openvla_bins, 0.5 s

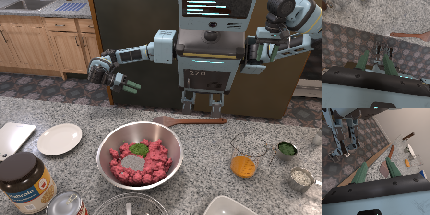R -128 -95 1181, 89 31 32, 41 -29 -86, 54. L 431 -204 951, 2 77 64, -98 -10 15, 42. Camera 798, -2 -77 -64

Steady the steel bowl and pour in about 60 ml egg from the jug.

188 168 98 165 188 136 124 128 128 128 128 128 128 96
